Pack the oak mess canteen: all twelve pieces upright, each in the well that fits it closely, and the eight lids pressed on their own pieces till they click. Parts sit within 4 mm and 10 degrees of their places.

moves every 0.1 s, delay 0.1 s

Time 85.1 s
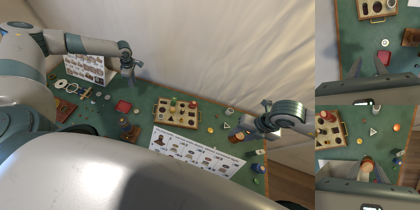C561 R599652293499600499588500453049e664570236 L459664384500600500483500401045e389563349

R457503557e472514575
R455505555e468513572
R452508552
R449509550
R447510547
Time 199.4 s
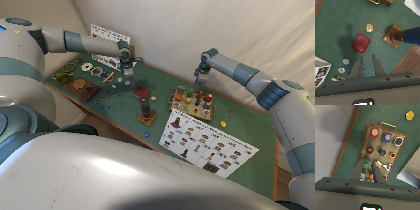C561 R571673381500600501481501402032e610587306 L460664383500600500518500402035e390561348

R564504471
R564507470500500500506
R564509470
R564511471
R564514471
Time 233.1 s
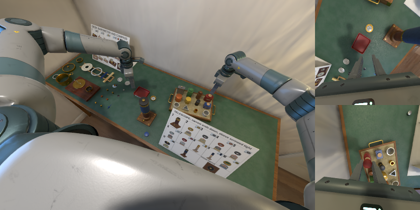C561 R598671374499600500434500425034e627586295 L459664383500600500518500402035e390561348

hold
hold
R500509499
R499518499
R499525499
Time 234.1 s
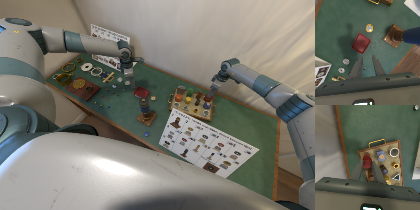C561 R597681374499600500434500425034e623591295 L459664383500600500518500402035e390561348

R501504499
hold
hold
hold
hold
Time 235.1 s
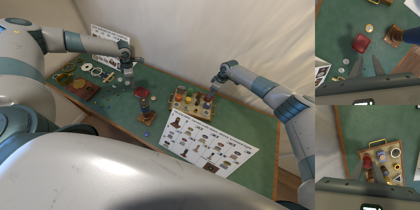C561 R598684374499600501434500425034e622592295 L459664383500600500518500402035e390561349

R500507498
hold
R500501498
R500497498
R499493498
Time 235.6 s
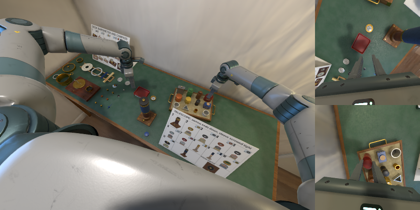C561 R598684375499600501434500425034e622592296 L460664383500600500518500402035e390561349

R500489498
hold
R500492499
hold
hold
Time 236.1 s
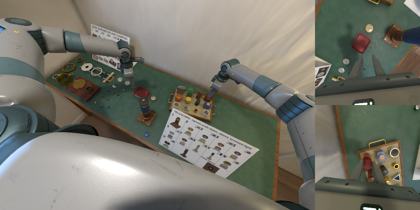C561 R598682374500600501434500425034e623591295 L459664383500600500518500402035e389561349

hold
R500503499
R500506498500500500510
R500507498500500500508
hold
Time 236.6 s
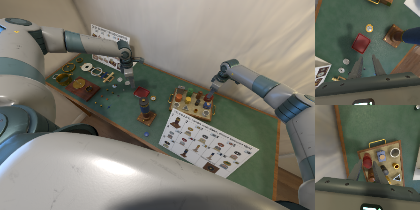C561 R598682374500600500434500425041e623591295 L459664383500600500518500402035e389561348

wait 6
R501499498
hold
hold
R500499498
hold
hold
R501492498
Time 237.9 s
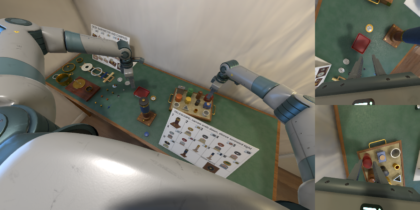C561 R598684374500600500434500425042e622592295 L459664383500600500518500402035e390561348

R501484497500501500500
R502476492500505499500
R504472486500511499500
R506474478499517499500
R508478471498521499500
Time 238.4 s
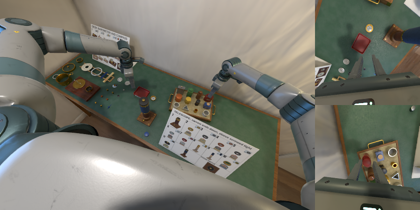C561 R598678372501600500431501428042e626589294 L459664383500600500518500402035e390561348

R509483463498522499500
R510487458498523499500
R512491452497524499500
R513495448497524499500
R514499444496524499500
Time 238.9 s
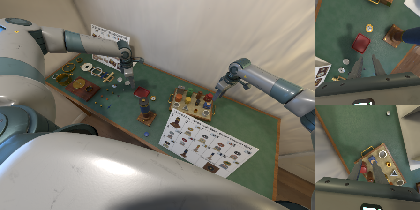C561 R602671358502600498412501453042e637587284 L459664383500600500518500402035e389561348

R514503441497524499493
R514506440497524500500
R514509439497524500500
R514511440497523500500e521502458
R514514441496523500500
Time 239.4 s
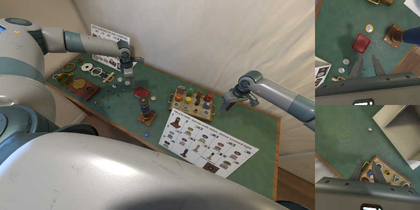C561 R608672335502600493401501486035e648588266 L459664383500600500518500402035e389561349

R513517443496523501500
R512520446497524501500
R511522449497524501500
R509524454497524501500
R508526459497523501500
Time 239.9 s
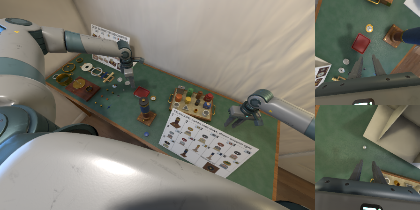C561 R613679312498599489402500519035e655590248 L459664383500600500518500402035e389561349

R507529466497523501500
R505532473498519501500
R504534481498515501500
R502529488499509500500
R501522494500505500500
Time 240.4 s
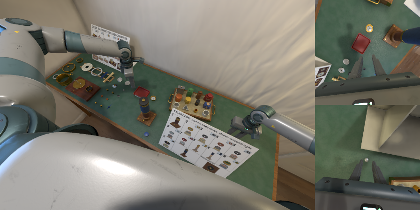C561 R616692299493599486412500548035e656593237 L459664383500600500518500402035e389561349

R500513498
hold
R499502499
R499500499
hold
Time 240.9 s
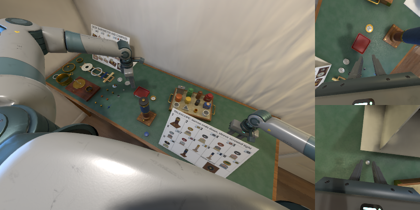C561 R616698298492599487414500551035e655596237 L459664383500600500518500402035e390561349

hold
hold
hold
R499499500
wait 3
R499504500
R499509500
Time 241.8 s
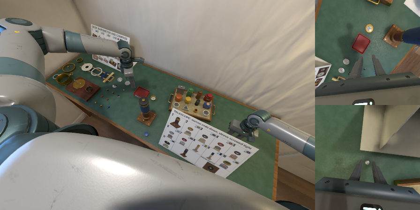C561 R616698298492599487414500551035e655596237 L459664383500600500518500402035e389561349

R499514500
R500515499
R500513499
R500510499
hold
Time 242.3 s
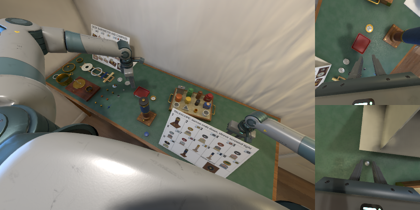C561 R616703298492599486414500551035e654599238 L459664383500600500518500402035e389561349

hold
hold
R500499499500500500465
hold
hold
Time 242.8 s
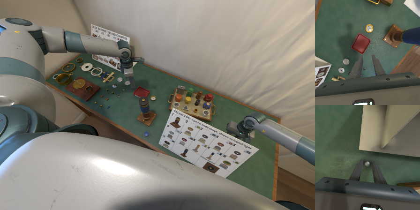C561 R616704298492599487414500551033e653600238 L459664383500600500518500402035e389561349

hold
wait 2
R500492500e502494503
R500484500
R500471500
R498463500
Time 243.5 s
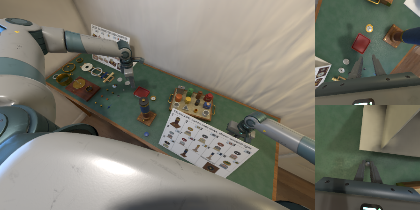C561 R616703298492599487414500551018e654598238 L459664383500600500518500402035e389561349

R494462506
R487466514500501500500
R478471528499502500500
R469474541499503500500
R462477549499503500500
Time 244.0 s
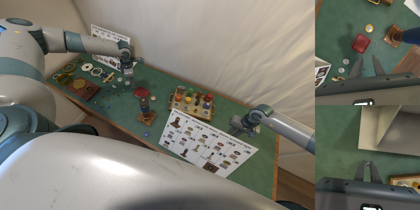C561 R613689303492599487415500552018e655594241 L459664384500600500518500402035e390561349

R459479553500503500500
R458480554501503500500
R458481554501503500500e471504557
R458482555501503500500
R458484554
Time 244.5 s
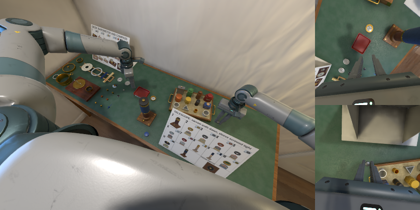C561 R596681324491599487417500556018e646597262 L459664383500600500518500402035e390561349

R458485555501502500500
R458485555501502500500
R458486555501503500500
R458486555
R458487555501503499500
